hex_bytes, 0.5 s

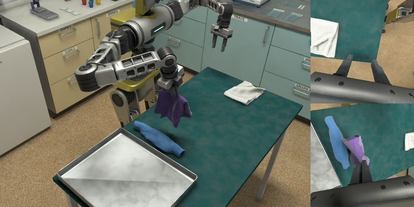R 87 752 1030, 20 95 22, 62 -30 72, 3. L 356 800 1529, -7 99 -8, -69 1 72, 51. Base. Camera 1003, 0 62 79, 100 -1 0

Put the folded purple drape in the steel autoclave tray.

9094E070264F8177A1F7980080080080080080089B800800800
